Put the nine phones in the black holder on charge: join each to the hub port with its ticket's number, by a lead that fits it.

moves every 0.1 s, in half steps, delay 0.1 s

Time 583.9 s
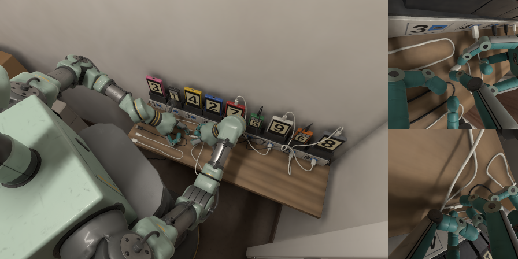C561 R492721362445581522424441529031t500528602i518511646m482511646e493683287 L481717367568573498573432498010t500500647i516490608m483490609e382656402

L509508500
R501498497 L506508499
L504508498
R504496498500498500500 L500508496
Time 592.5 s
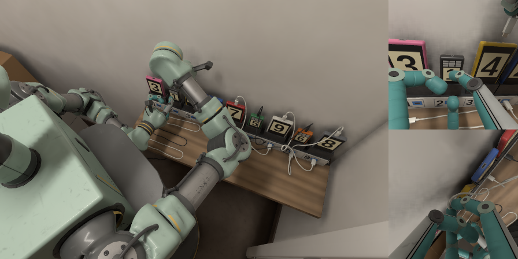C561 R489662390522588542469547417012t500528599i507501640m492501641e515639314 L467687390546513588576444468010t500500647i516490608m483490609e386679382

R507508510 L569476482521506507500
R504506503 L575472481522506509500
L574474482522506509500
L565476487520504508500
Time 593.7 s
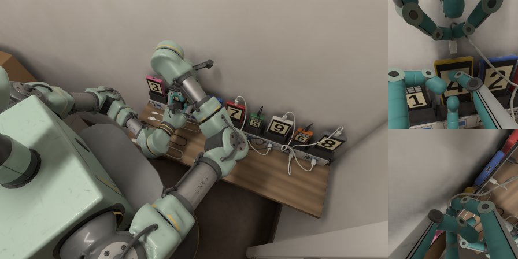C561 R490663391523588542470547417012t500528599i507501640m492501641e514639315 L487681387550500586578457455011t500498646i516490608m483490609e404677382

Lt500503501
hold
Lt500503502
R499498498 Lt500504502
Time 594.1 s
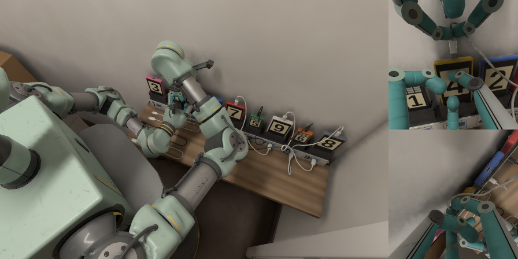C561 R490664392523588541470547417012t500528599i507501640m492501641e514639315 L487681388550500586578457455011t500498646i516490608m483490609e404677382

Lt500504503
hold
Lt500504503
R499498498 Lt500505503
R499500498
R497500499 Lt500506503
R497502499
Lt500506504
Lt500506504
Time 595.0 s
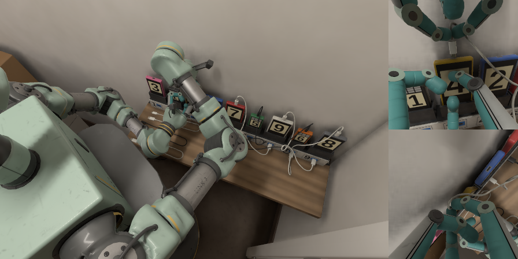C561 R490664392523588541470547417012t500528599i507501640m492501641e513640315 L487681388550500586578457455011t500499646i516490608m483490609e404677382

hold
R499498498 Lt500507504
hold
hold
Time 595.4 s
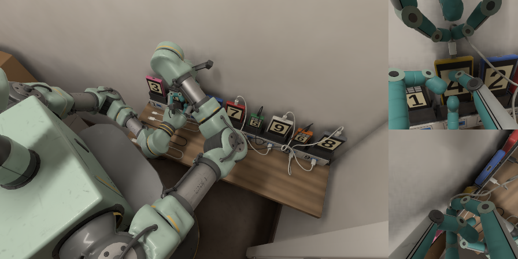C561 R490664392523588541470547417012t500528599i507501640m492501641e513640315 L487681387550500586578457455010t500499646i516490608m483490609e404677382

hold
Lt500507503
hold
hold
hold
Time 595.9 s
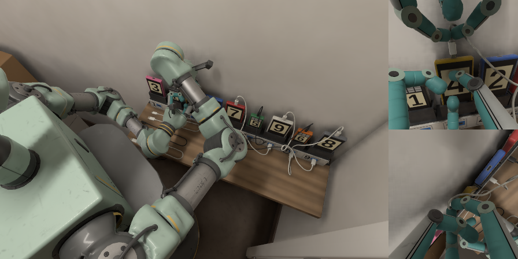C561 R490664392523588541470547417012t500528599i507501640m492501641e513640315 L487681388550500586578457455010t500500646i516490608m483490609e404677382

R501498497 Lt500507504
R503496496
hold
hold
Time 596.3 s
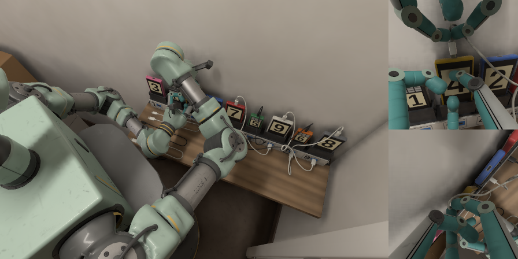C561 R490664392523588541470547417012t500528599i507501640m492501641e514640315 L487681387550500586578457455010t500501647i516490608m483490609e404677382

R502498499
Lt500506503
Lt500505503
hold
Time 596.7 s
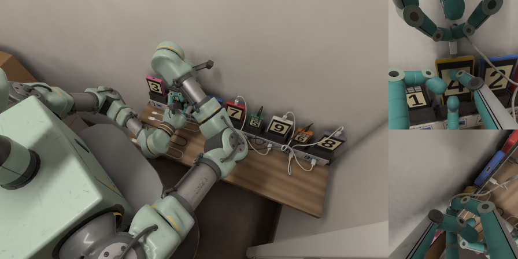C561 R490664392523588541470547417012t500528599i507501640m492501641e514640315 L487681387550500586578457455010t500501647i516490608m483490609e404677382

R499498498
hold
hold
R501498497
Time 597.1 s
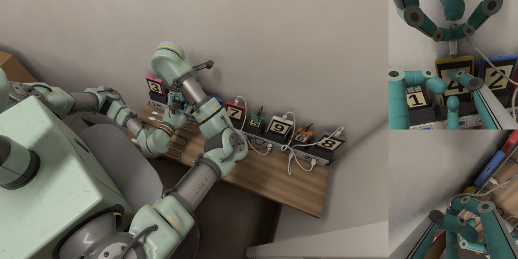C561 R490664392523588541470547417012t500528599i507501640m492501641e514640315 L487681387550500586578457455010t500500647i516490608m483490609e404677382

hold
hold
hold
hold
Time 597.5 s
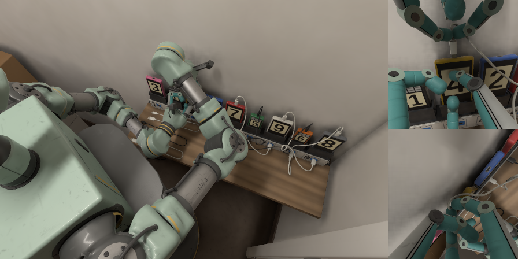C561 R490664392523588541470547417012t500528599i507501640m492501641e514640315 L487681387550500586578457455010t500500647i516490608m483490609e404677382

hold
hold
R499502498
R499504498
R499508498
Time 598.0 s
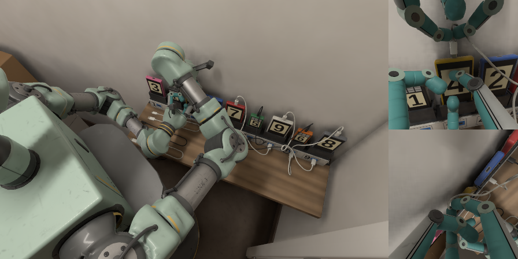C561 R490664392523588542470547417012t500528599i507500640m492501641e514640314 L487681387550500586578457455010t500500647i516490608m483490609e404677382

R499508498
R500512496
R500512496
R500514496498500501500
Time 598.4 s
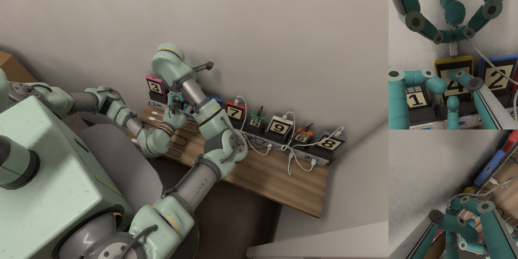C561 R490665391523588542470547417013t500528599i507499640m492499640e514641314 L487681387550500586578457455010t500500647i516490608m483490609e404677382

R498516496t500500501
R501516497i489501496m512502495
R501514497t500500501i490502496m512503495
R501514497t500500502i490503497m512504496
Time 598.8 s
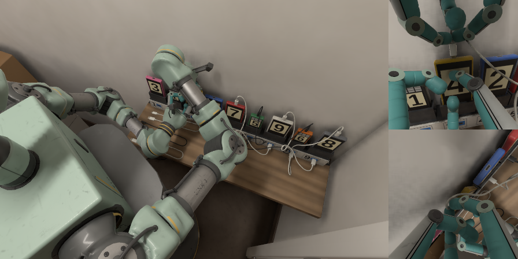C561 R490666391523588542470547417014t500528600i507497638m492497639e513642314 L487681387550500586578457455010t500500647i516490608m483490609e404677382

Rt500500501 L503496505502500499500
hold
hold
Lt500506503
